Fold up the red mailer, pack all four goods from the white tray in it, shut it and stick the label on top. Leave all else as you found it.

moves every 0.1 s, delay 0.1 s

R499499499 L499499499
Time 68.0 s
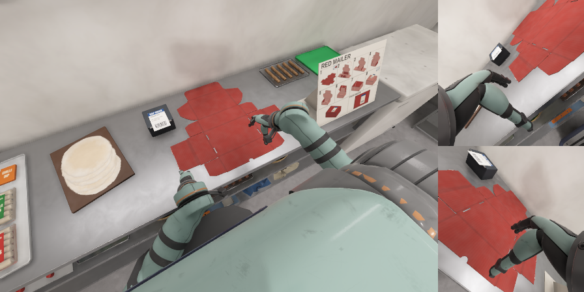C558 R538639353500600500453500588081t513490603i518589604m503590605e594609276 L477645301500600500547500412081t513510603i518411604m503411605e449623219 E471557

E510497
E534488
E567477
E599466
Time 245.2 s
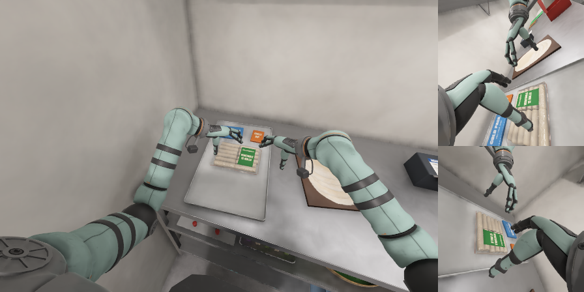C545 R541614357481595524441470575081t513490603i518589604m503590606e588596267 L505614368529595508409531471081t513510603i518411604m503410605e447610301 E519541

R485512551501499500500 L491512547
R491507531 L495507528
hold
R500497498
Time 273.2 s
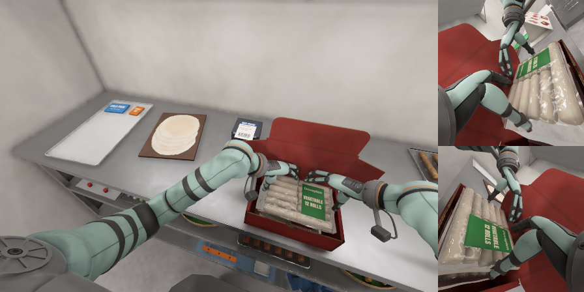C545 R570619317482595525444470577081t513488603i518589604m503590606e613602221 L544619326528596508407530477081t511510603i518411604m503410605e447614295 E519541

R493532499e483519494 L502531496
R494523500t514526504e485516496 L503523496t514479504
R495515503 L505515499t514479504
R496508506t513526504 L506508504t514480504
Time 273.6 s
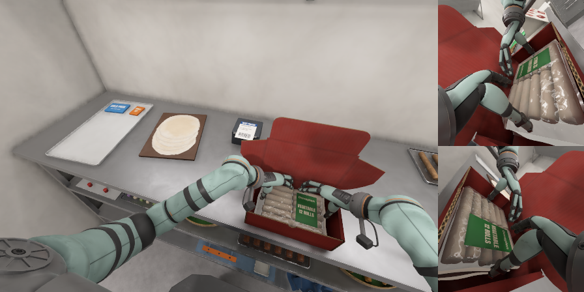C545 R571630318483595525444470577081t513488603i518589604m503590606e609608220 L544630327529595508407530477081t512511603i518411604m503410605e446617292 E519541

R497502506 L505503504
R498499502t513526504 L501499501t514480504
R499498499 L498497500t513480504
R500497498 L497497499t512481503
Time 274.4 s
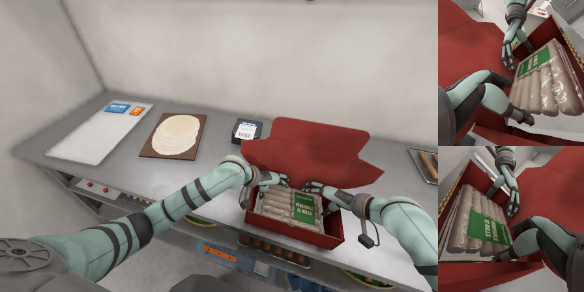C545 R574632318483595525444469577076t520500606i518589604m503590606e609607220 L542632329529595508408530476081t519505605i518411604m503410605e444616292 E519541

Rt503506501 Lt503491501
Rt502504500 Lt502493501
Rt500502500 Lt501494501
Rt499500500 Lt501496501
Rt499499500 Lt500497501
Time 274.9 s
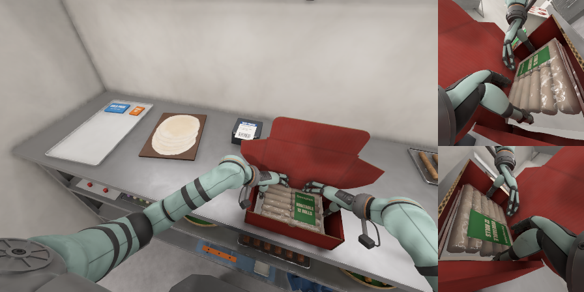C545 R574632318483595526445469577077t519499606i518589604m503590606e609607219 L542632329529595508408530476081t518504605i518411604m503410605e444616292 E519541

Rt499498500 Lt499498500
Rt499497499 Lt499499500
Rt498496499 Lt498501499
Rt498496499 Lt498502499
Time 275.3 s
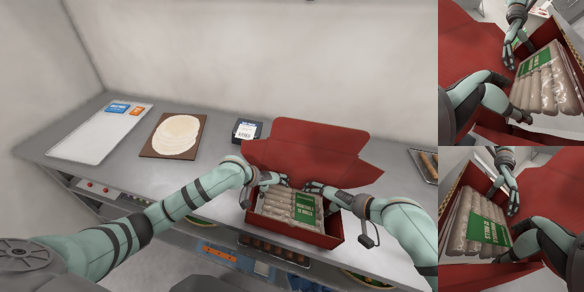C545 R574631318482595526445469577081t516496605i518589604m503590606e609607219 L543631329530595508408531475081t516504605i518411604m503410605e444616292 E519541

R498499500t497495499 Lt498503499
Rt498496499 Lt498504499
Lt498505499
hold
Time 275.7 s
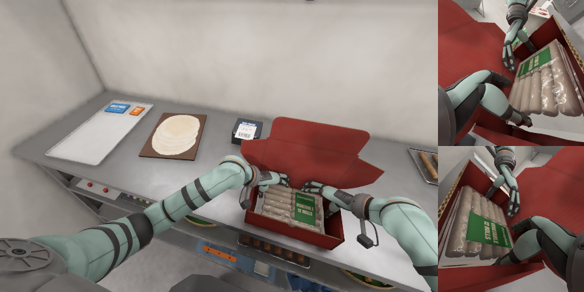C545 R574632318482595525445469578081t513490603i518589604m503590606e609607220 L543631329530595508408531475081t513509604i518411604m503410605e444616292 E519541

hold
hold
R498481498 L498480498
R498464497 L498462497
R497458497 L496455497
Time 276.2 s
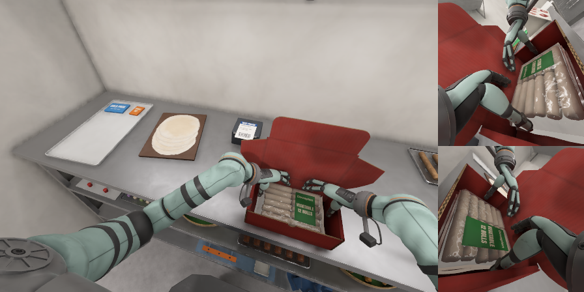C545 R573626318482595526445469578081t513490603i518589604m503590606e610606220 L542626329530595508408531475081t513510603i518411604m503410605e444616293 E519541

R494458497e512484510 L492455498e502488516
R490454498e511483515 L483453501
R485451500 L476452503
R481451501 L471452504
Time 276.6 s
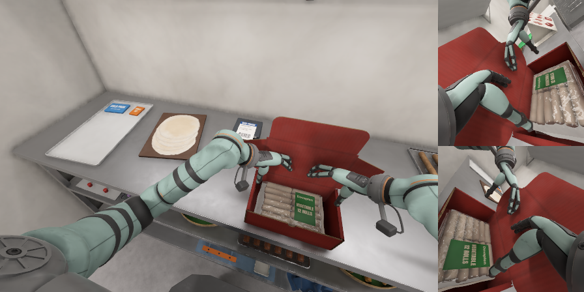C545 R570607317483595526445469578081t513490603i518589604m503590606e616598224 L537606329530595508408531475081t513510603i518411604m503410605e444610300 E519541

R479451501 L469452505
R479451500 L469452505
R479451500e504472530 L469452505e481469521
R479450501e501471531 L469452505e481468519
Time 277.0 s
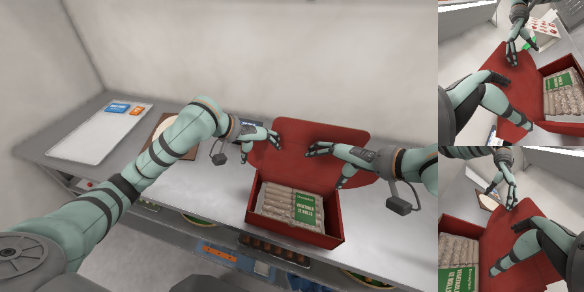C545 R561583318483595525445469578081t513490603i518589604m503590606e621583238 L523583331530595509408531475081t513510603i518411604m503410605e434596313 E519541

R480454501e500470529 L471456505e480467516
R488472500e499481517 L482472503e487479510
R496489499 L493489500
hold
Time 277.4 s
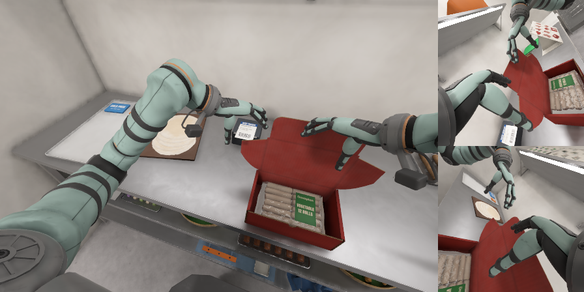C545 R556571318483595525445469578081t513490603i518589604m503590606e622575246 L515571333530595508408531475081t513510603i518411604m503410605e429587317 E519541

hold
hold
R499499499
L499500500
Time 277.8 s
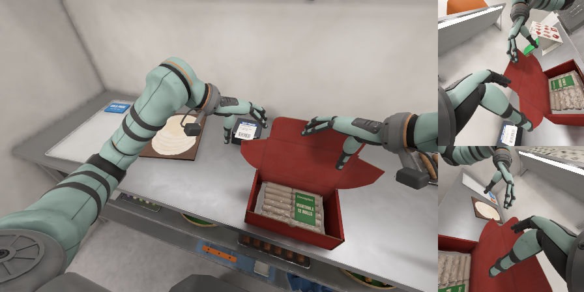C545 R556571318482595525445469578081t513490603i518589604m503590606e621575246 L515571333530595508408531475081t513510603i518411604m503410605e428586317 E519541

L498500500
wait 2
L500499499
hold
Lt500501500i500498500
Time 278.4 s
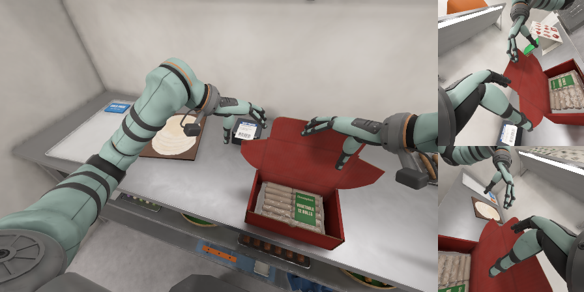C545 R556571318482595525445469578081t513490603i518589604m503590606e621575246 L515571333530595508408531475081t513510603i518411604m503410605e428587317 E519541

Lt500506498i500493497m500496498
Lt498513493i500486492m500489494
Lt499517489i500482488m500486491
Lt500515488i500484487m500486489
Lt501510491i500491492m500488490
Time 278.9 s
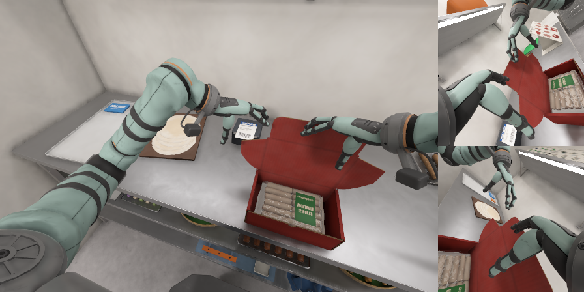C545 R556571318482595525445469578081t513490603i518589604m503590606e621575246 L515571333530595508408531475081t512521598i518401600m503401601e428587317 E519541

Li500495494
hold
Li500498498
B500502500
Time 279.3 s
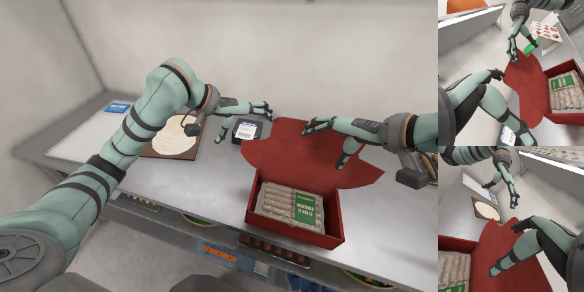C545 R556571318482595525445469578081t513490603i518589604m503590606e621575246 L515571333530595508408531475081t513531589i518391591m503390591e428587317 E519541

B500508500
B501516500
B501524500
B502532500
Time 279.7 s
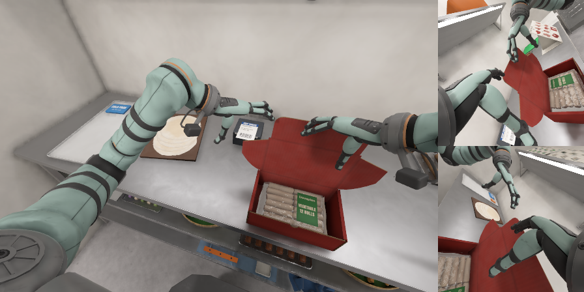C545 R555571319482595526445468577081t513490603i518589604m503590606e618575248 L514571333529595508408530475081t513531589i518390590m503389591e424587318 E519541

B502540500
B502547500
B503552499
B503558499
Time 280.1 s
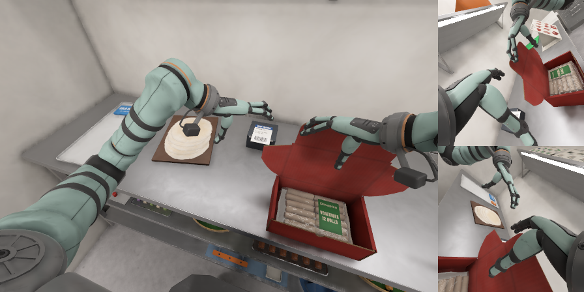C545 R555571319482595526445469577081t513490603i518589604m503590606e618575248 L514571333529595508408531475081t513531589i518390590m503389591e424587318 E519541

B503562500
B503565500
B503568500
B503569500
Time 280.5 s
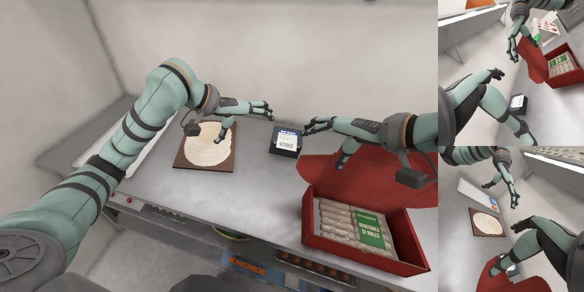C545 R555571318482595526445469577081t513490603i518589604m503590606e621575246 L514571333529595508408531475081t513531589i518390590m503389591e427587317 E519541

B503569500
B504568500
B504567499
B503564499
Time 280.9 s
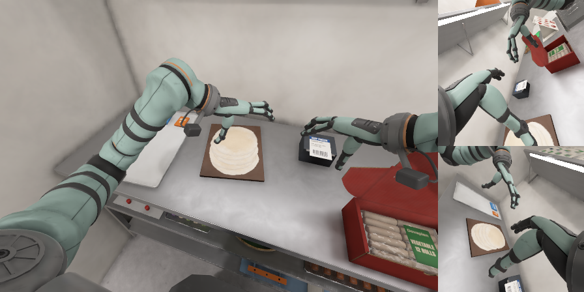C545 R556571318482595526445469578081t513490603i518589604m503590606e618575247 L515571333530595508408531475081t513531589i518390590m503389591e425587319 E519541

B502559500
B502554500
B503549500
B502543500
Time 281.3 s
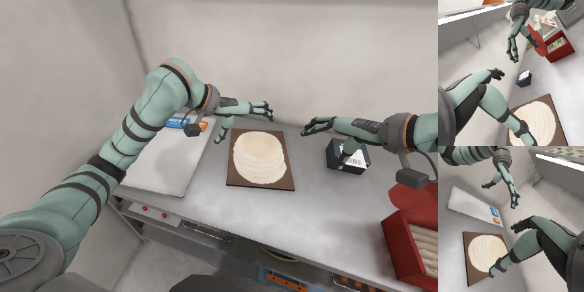C545 R556571318483595525445469578081t513490603i518589604m503590606e620575247 L515571333530595508408531475081t513531589i518390590m503389591e427587318 E519541

B502535500
B502527500
B501520500
B500511500
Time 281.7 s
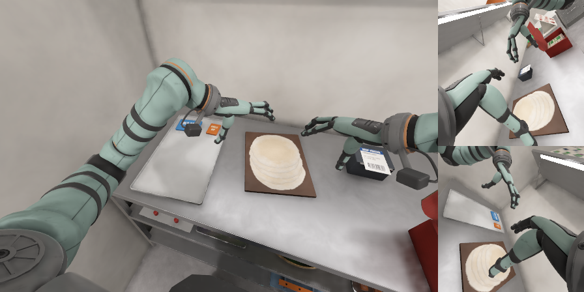C545 R556571318483595525445469578081t513490603i518589604m503590606e623575245 L515571333530595508408531475081t513531589i518390590m503389591e430587317 E519541

hold
hold
hold
hold
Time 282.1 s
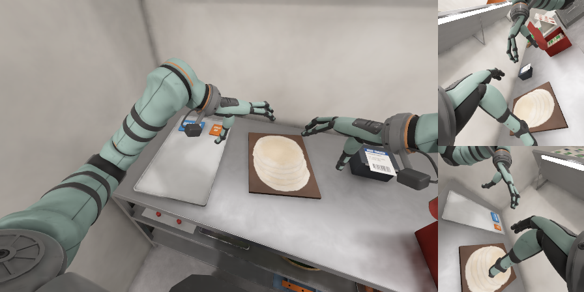C545 R556571318482595526445469578081t513490603i518589604m503590606e621575246 L515571333530595508408531475081t513531589i518390590m503389591e428587317 E519541

hold
hold
hold
hold
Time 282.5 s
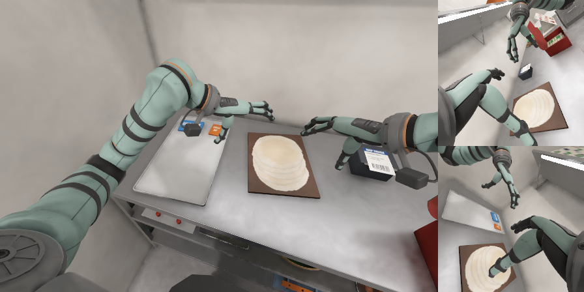C545 R556571318482595525445469578081t513490603i518589604m503590606e621575246 L515571333530595508408531475081t513531589i518390590m503389591e428587317 E519541

hold
R500500499 L500500499
R499504499e505496498 L500504499e489494504
R499511500e510495497 L499511500e480490507
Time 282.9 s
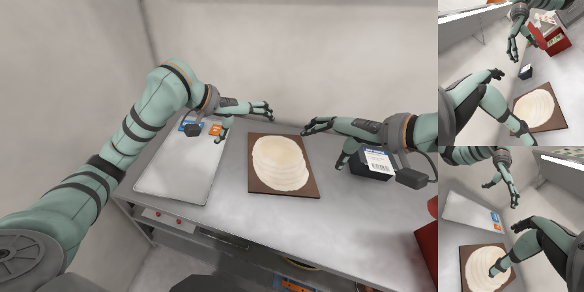C545 R555571318482595526445469577081t513490603i518589604m503590606e622574246 L515572333530595508408531475081t513531589i518390590m503389591e426585318 E519541

R500517500e510501498 L499517500e481496508
R500522500e509507499 L500521500e484501507
R500525500499500501500e508510499 L500525500499500500500e486505506
R500523499e507511500 L500523500e489508505
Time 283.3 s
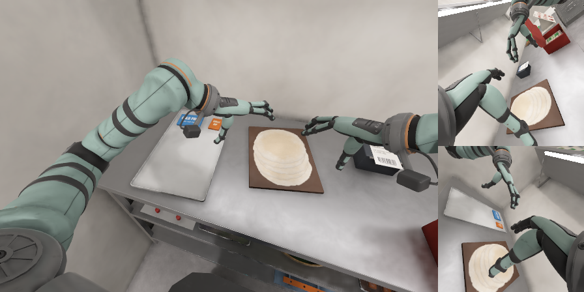C546 R555572316482595525445469578081t513490603i518589604m503590606e625568242 L514572331529595508408530475081t513531589i518390590m503389591e419578317 E519541

R500518498e506512502 L499518499e493509506
R499518498e505513503 L499518498e494510506
R499518499e505514504 L499518498e495511506
R500517500e505514504 L500517499e496510507
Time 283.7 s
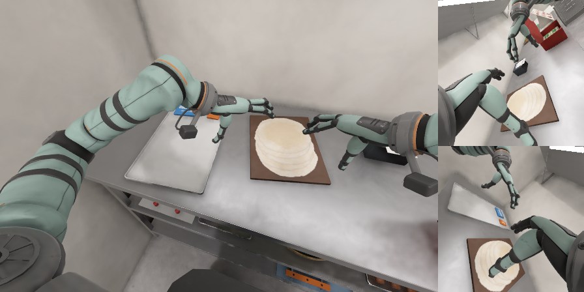C548 R553572312482595525445469578081t513490603i518589604m503590606e626563238 L512572326529595508408530475081t513531589i518390590m503389591e413571315 E519541

R500518499e505514504 L500518499e496511507
R500519499e505515504 L500519500e496512507
R499519499e505515504 L499519499e496512507
R499518498e505514504 L499518498e496511507
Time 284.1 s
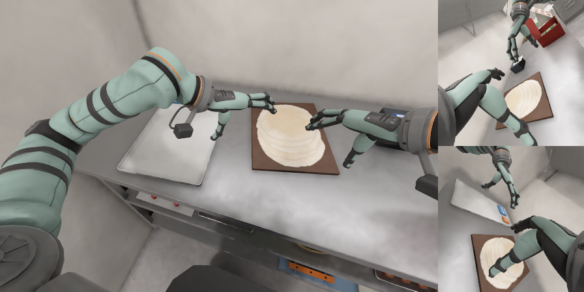C551 R551570306482595525445469578081t513490603i518589604m503590606e627558234 L510570321529595508408530474081t513531589i518390590m503389591e408565313 E519541

R499518498e505514504 L499518498e496509507
R499516498e505512504 L500516498e496508507
R500512498e505509504 L499512498e497506507
R499506498501500499500e504505504 L499505497e497501506
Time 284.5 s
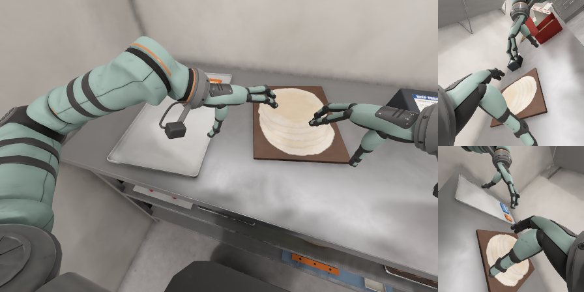C553 R549566300482595525445469577081t513490603i518589604m503590606e627551229 L508567315529595508408530474081t513531589i518390590m503389591e404556309 E519541

R499500498e502500502 L499500498501500500500e498496502
R499497498 Le499496500
hold
L500500499
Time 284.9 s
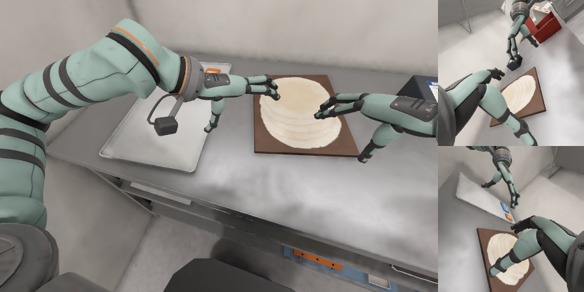C554 R548563298483595526444469577081t513490603i518589604m503590606e627547228 L507563312529595509408530474081t513531589i518390590m503389591e402550308 E519541

R500500500
E496497
E477480
E451456
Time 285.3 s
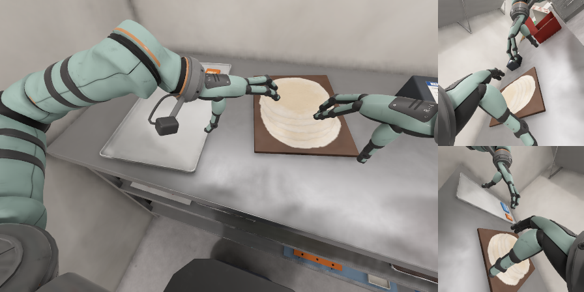C554 R547563298482595525444469577081t513490603i518589604m503590606e627547229 L506563312529595509409530473081t513531589i518390590m503389591e401551307 E518541

E431437
E431438
E453457
L500499499
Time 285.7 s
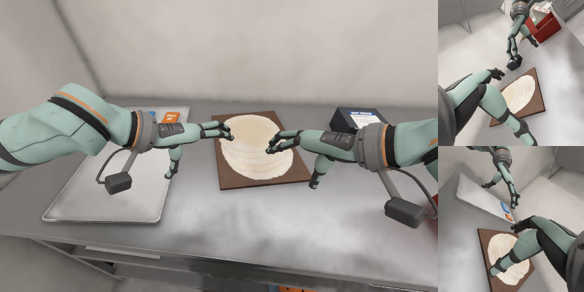C541 R527568305476595520426469560081t513490603i518589604m503590606e622552259 L484568308526595516418530451081t513531589i518390590m503389591e384555276 E503527

hold
hold
hold
hold
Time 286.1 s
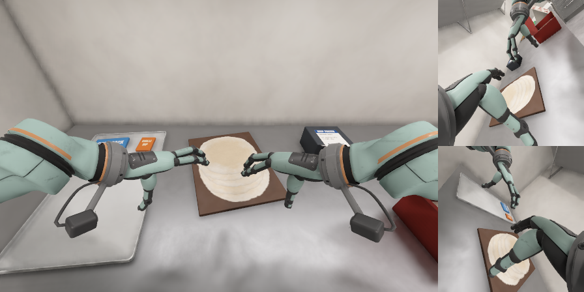C538 R523569306475595519423469556081t513490603i518589604m503590606e621553264 L480569306525595517421530447081t513531589i518390590m503389591e382556270 E500524

hold
L487503519498493501500t500498502i500503502m500503502
L475507539496485502500t500492507i500508507m500508507
L470509545495482502500t500489509i500512509m500512509
L470509546495482502500t500490507i500511508m500511508
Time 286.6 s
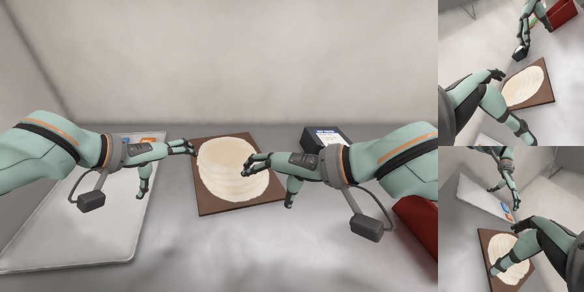C538 R523569306475595519423469556081t513490603i518589604m503590606e621553264 L473572318521596516429526435081t513527593i518394594m503394595e381556269 E500524

L471508546496482503500t500493504i500507504m500505503
L471508546496481504500t500497502i500502501
L470508546496481503500t500494502i499509503m500504501
L470508546496481503500t500504497i500500501m500502501
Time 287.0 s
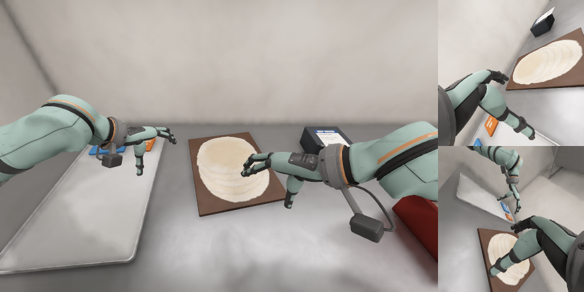C538 R523569305475595519423469556081t513490603i518589604m503590606e621553264 L460576338513598513449518416081t513519599i518403599m503401600e383556271 E500524

L471509546496482503500t500501499i500499500
L471509547496482503500t500495502i500501501m500501501
L470508547496481504500t501480507i500513504m500507502
L470508546496481504500t500500501i500499499m500499500
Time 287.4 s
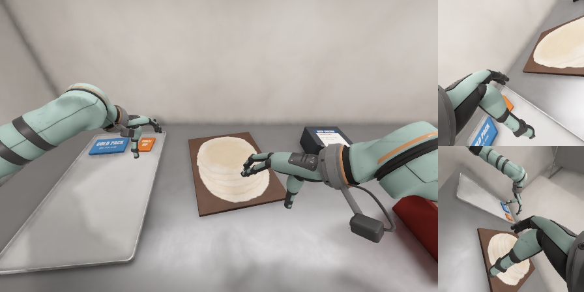C538 R523569305475595519423469556081t513490603i518589604m503590606e621553264 L447580359506600508473509404081t513516600i518406601m503404601e389556277 E500524

L471508546496482503500
L473507543497483503500m500496499
L483504526499489503500
Li500499500
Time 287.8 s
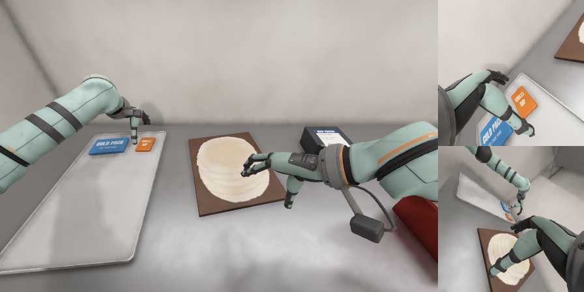C538 R523569305475595518423469556081t513490603i518589604m503590606e621553264 L434585378501600501498501400081t513517600i518404600m503403601e403555287 E500524

hold
hold
hold
hold
